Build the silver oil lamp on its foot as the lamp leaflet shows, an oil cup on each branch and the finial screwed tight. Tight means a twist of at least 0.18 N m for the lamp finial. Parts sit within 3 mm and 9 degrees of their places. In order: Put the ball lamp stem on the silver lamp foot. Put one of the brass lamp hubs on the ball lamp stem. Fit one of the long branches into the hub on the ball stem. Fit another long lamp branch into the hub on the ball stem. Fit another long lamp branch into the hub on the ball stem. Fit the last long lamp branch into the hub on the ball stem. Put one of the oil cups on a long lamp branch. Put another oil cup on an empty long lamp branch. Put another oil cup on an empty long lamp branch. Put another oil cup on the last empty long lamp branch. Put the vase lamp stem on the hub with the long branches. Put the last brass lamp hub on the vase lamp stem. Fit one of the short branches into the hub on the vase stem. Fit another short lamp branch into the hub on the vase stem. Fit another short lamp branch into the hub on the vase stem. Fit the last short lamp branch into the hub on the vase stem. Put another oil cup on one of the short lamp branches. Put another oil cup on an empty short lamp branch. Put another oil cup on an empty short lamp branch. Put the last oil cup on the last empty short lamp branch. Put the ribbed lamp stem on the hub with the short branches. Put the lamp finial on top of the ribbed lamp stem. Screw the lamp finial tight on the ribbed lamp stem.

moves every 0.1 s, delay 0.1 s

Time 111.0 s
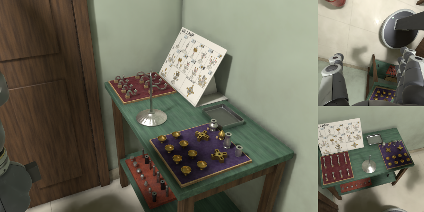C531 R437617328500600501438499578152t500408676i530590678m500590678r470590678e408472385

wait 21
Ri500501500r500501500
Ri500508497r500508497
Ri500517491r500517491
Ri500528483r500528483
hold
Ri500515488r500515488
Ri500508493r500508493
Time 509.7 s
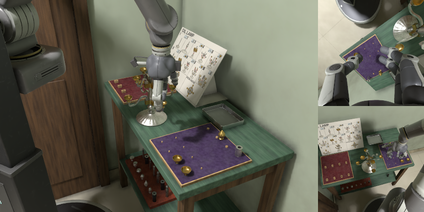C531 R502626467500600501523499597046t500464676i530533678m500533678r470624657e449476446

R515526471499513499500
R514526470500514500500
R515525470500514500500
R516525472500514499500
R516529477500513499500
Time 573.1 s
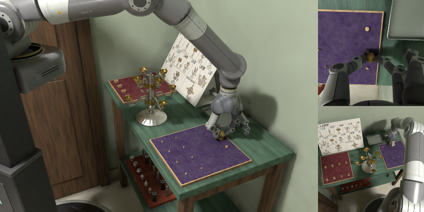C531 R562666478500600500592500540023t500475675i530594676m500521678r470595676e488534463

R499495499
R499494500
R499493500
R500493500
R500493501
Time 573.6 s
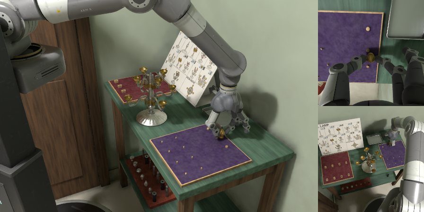C531 R561663478500600500592500540023t500475675i530594676m500521678r470595676e487532462

hold
hold
hold
hold
R499493500
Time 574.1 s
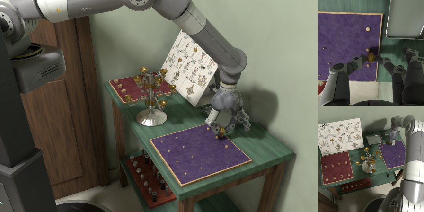C531 R561662478500600500592500540023t500475675i530594676m500521678r470595676e487531462

R497485500
R495477501501500499500
R493473502
R491471504
R488471507
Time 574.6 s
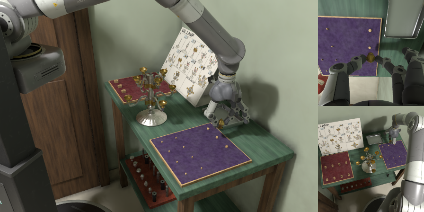C531 R559651478501600501592498540023t500475675i530594676m500521678r470595676e484522461

R486472508
R484474508e488475499
R483475507500499501500
R484475507
R484475509
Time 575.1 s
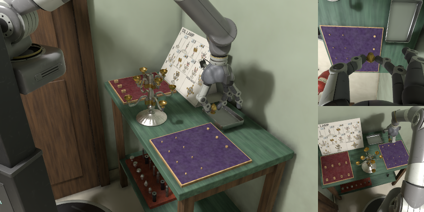C531 R550635483502600501591498540023t500475675i530594676m500521678r470595676e476504462

R482476509
R483477509
R485477509
R484477509
R482479510
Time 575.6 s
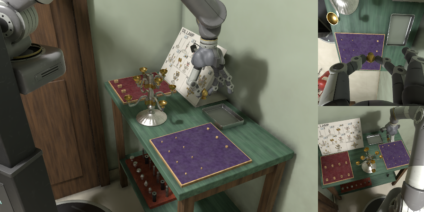C531 R542623487501600501591498540023t500475675i530594676m500521678r470595676e469494463

R478483512
R476486515
R476488516
R476488516
R476488515
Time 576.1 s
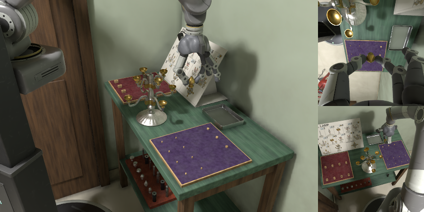C531 R529615495501600501592499540023t500475675i530594676m500521678r470595676e460483466

R476488514
R475488514e484486502
R475488515e484486502
R476489514e484488504
R477490515
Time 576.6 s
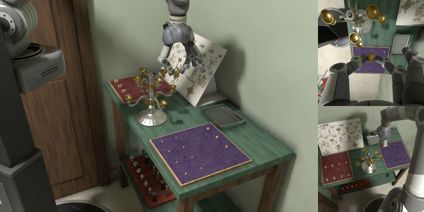C531 R516608503501600501591498540023t500475675i530594676m500521678r470595676e451475469

R476494516
R475498517
R475500518
R475500519
R475501518
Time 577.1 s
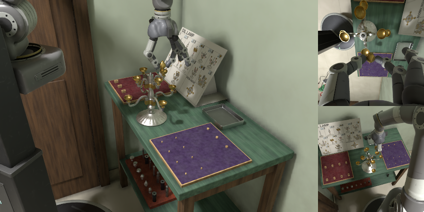C531 R502606512501600500592499540023t500475675i530594676m500521678r470595676e443470473

R475503517
R480506516
R485509513
R492510507
R498508502
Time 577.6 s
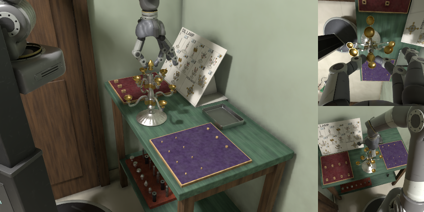C531 R491610521501600500591499540023t500475675i530594676m500521678r470595676e439468477

R500504500
hold
R500500500
hold
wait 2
R501500500
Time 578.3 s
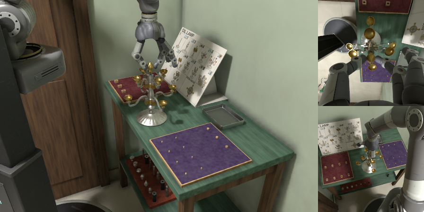C531 R491612521501600501591499540023t500475675i530594676m500521678r470595676e441469478

R501501500
R501502500
R501502501
hold
R500500500
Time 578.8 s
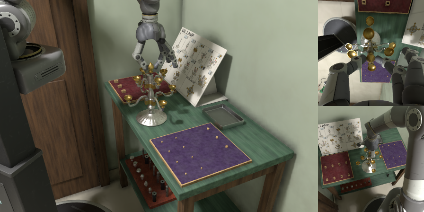C531 R492612521501600501591499540023t500475675i530594676m500521678r470595676e442470478

hold
hold
R499500500
R498500500
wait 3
R500500500t500506498i500501500m500490496
R500501500t500507498m500489496
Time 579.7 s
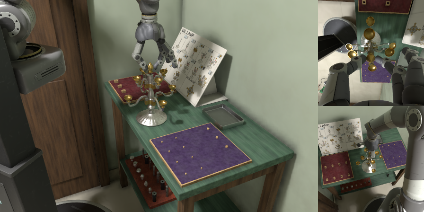C531 R491612521501600501591499540023t500475675i530594676m500521678r470595676e441470479

R499501500
hold
R500500500
hold
hold
R500501500
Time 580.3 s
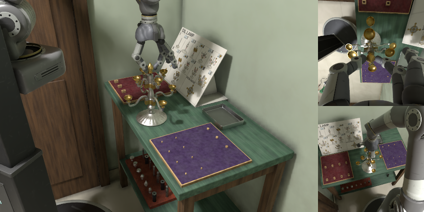C531 R491613521501600501591499540022t500475675i530595676m500521677r470595676e442470479

hold
hold
R500500500
R500501500
hold
R500501500
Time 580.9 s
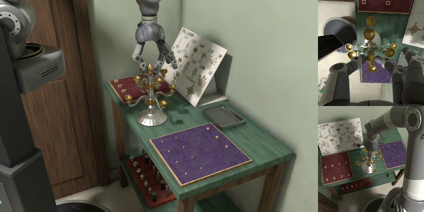C531 R491614521501600501591499540022t500475675i530595676m500521677r470595676e442470479

hold
hold
R500501500
hold
R499500500
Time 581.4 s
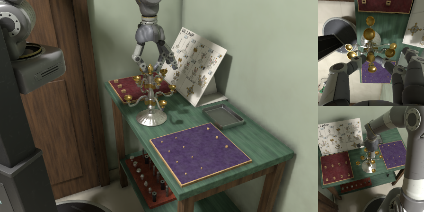C531 R491614521501600501591499540022t500475675i530595676m500521677r470595676e442470479

R499500500
hold
hold
hold
hold
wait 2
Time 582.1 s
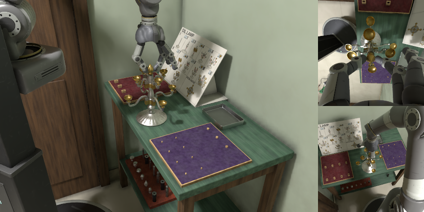C531 R491614521501600501591499540022t500475675i530595676m500521677r470595676e442470479

hold
hold
hold
hold
hold
R499501500
hold
R500499500
hold
hold
hold
hold
hold
hold
Rm500490497
Rt500505499m500491497
hold
hold
hold
hold
Rm500492497
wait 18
R499500500500503500500
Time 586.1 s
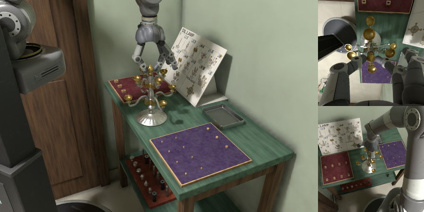C531 R491614521501600501591499540023t500475676i530595676m500521678r470595676e443470479

R499500500500509500500
R500500500500513500500
R500500500500514500500
R500500500500515500500
R500500500500515500500
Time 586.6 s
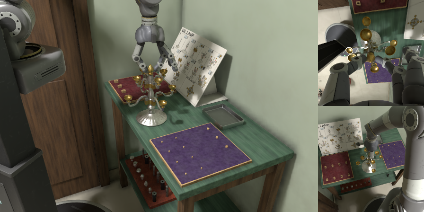C531 R491614521501600500597499524023t500476675i530595676m500521678r470595676e442470481

R500499500500515500500
R500499500500515500500
R500500500500515500500
R500500500500515500500
R500500500500515500500
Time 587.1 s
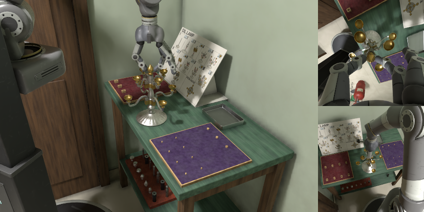C531 R492614521501600500600499495022t500476676i530595676m500521677r470595676e440470483

R500500500500515500500
R500500500500515500500
R500500500500515500500
R500500501500515500500
R500499501500515500500
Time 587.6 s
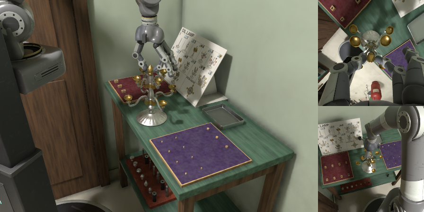C531 R492614521501600500594500466022t500475676i530595676m500521677r470595676e439470485

R500499500500514500500
R500500500500514500500
R500500500500513500500
hold
hold
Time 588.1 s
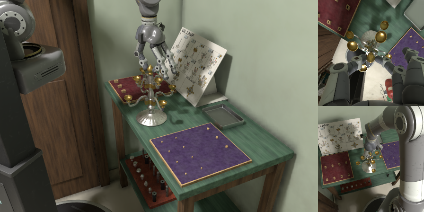C531 R492614521500600500581500441022t500475676i530595676m500521677r470595676e438470487

R500500500500501500500
R500500500500512500500
R500500500500526500500
R500500501500534500500
R500500501500536500500
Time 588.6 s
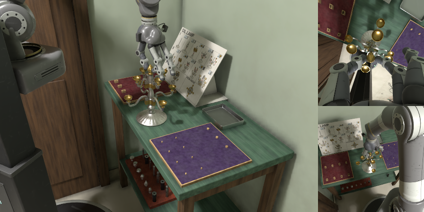C531 R492614521500600500562500422022t500475676i530595676m500521677r470595676e436469490

R500500500500535500500
R500500501500535500500
R500500501500535500500
R500500501500535500500
R500500500500534500500
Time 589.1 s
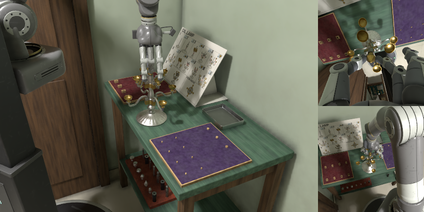C531 R492614521500600500505500400022t500476676i530595676m500521677r470595676e434470495

R500500500500534500500
R500500501500535500500
R500500501500535500500
R500500501500535500500
R500500501500535500500
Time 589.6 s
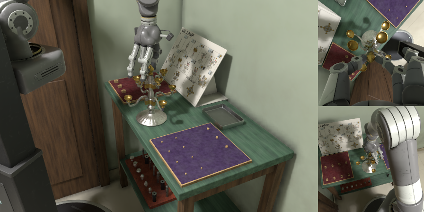C531 R492614521500600500442500419022t500476676i530595676m500521677r470595676e430470501

R500500500500534500500
R501500500500534501500
R501500501500535501500
R500500501500535500500
R500500500500531500500
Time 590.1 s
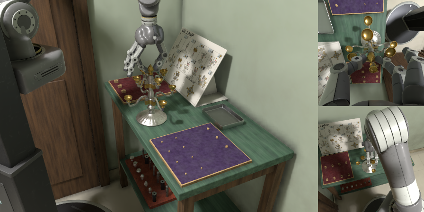C531 R492614521499600501404499474022t500476676i530595676m500522677r470595676e427472507

R500500500500527500500
R501500500500525500500
R500500501499525500500
R500500501500520500500
R500500500500512500500
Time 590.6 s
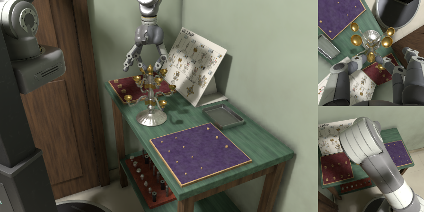C531 R492614521500600501405499531022t500476676i530595676m500521677r470595676e415483529

R500500499500508500500
R501501500500507500500
R500501500499507500500
R500500499500507500500
R500500500500507500500
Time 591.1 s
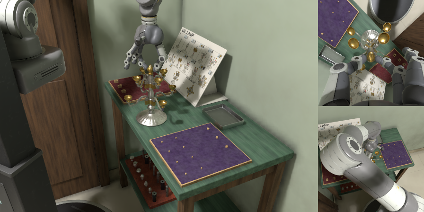C531 R492614521500600501411499545022t500476676i530595676m500521677r470595676e411490537

R500501500500507500500
R500501500500507500500
R500500500500507500500
R500500500500507500500
R500500500500507500500
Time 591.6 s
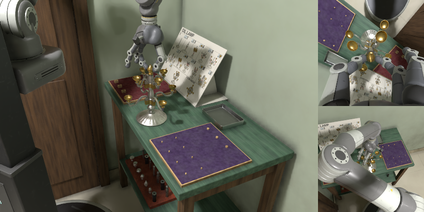C531 R492614521500600501418499557022t500476676i530595676m500521677r470595676e407500545

R500500500500507500500
R500501500500508500500m500493498
R500501500500508500500
R500500500500506500500
R500500499500506500500
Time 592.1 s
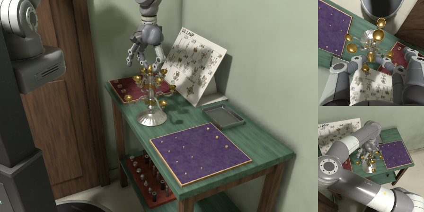C531 R492614521500600501427499568022t500476676i530595676m500521677r470595676e403515554

R500501499500506500500
R500501500500506500500
R501500500500507500500
R501500500500507500500
R500501500500506500500
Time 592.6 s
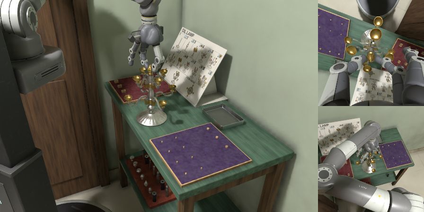C531 R492614521501600501437500578022t500476676i530595676m500521677r470595676e401533559

R500501500500506501500
R500500499500506501500
R500500499500506500500
R500500499500506500500
R500501500500506500500
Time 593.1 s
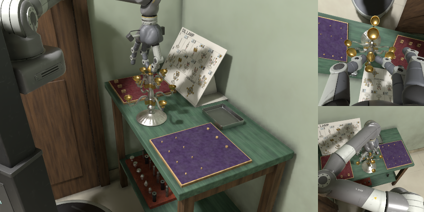C531 R492614521500600501445500584022t500476676i530595676m500521677r470595676e401544561

R500501500501506500500
R500500500501506500500
R501500500500507500500
R500501500500507500500
R500501500500505501500
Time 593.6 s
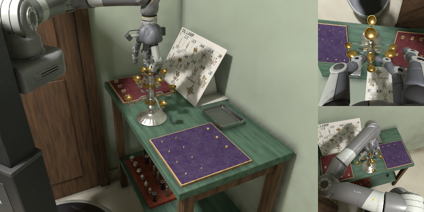C531 R492614521501600501457500590022t500476676i530595676m500521677r470595676e402561561

hold
hold
hold
R500500500t500503499m500497499
Rt500501500m500499500
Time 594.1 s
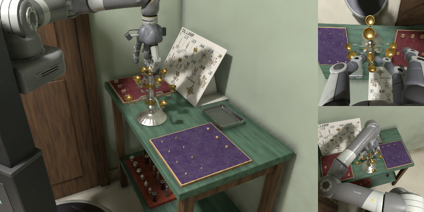C531 R492614521500600501460499592022t500476676i530595676m500521677r470595676e403562561

Rt500498500m500501500
Rt500497500m500503500
Rt500496500m500504500
hold
Ri500508496m500503500r500509496
Ri500516491r500517491
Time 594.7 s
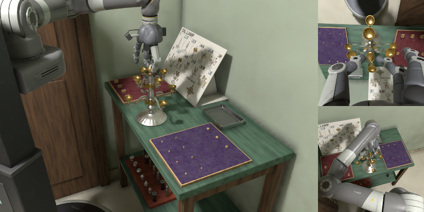C531 R492614521500600501460499592030t500472676i530595676m500525677r470595676e403562561

Rt500499500i500517490r500517490
Ri500516490m500501501r500516489
Ri500512492r500514490
Ri500510492m500501500r500510492
Ri500507494r500506495
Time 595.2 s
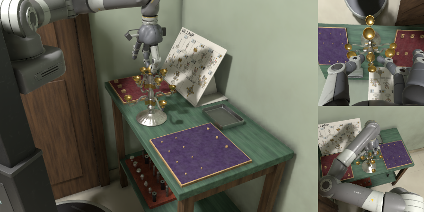C531 R492614521500600501460499592033t500470676i530618663m500527678r470619662e403562561

hold
hold
Rr500504496
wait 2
R500500500500493500500r500504496
R500500500500481500500
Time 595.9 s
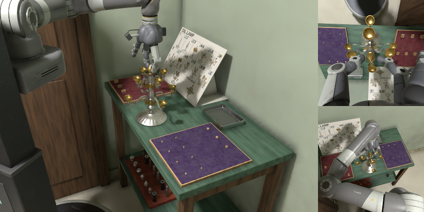C531 R492614521500600501460499592034t500470676i530624657m500527678r470622660e403562561

R499500500500473500500
R499500499500470499500
R500500499500470499500
R500499500499470500500
R500499500499470500500
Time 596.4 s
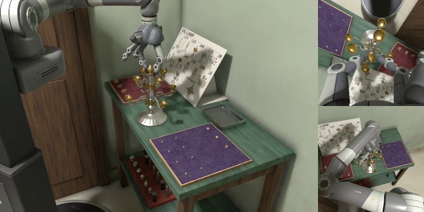C531 R492614521500600501422499562034t500470676i530624657m500528678r470622660e402554561

R500500500500470500500
R499500500500470500500
R500499499500471499500
R500499499500471499500
R499500500499470500500
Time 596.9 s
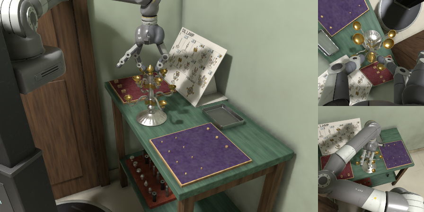C531 R492614520500600501400500503034t500470676i530624657m500528678r470622660e401540561

R500500500499470500500
R500500500500471500500
R500499500500471499500
R500500500500470499500
R499500500500470500500
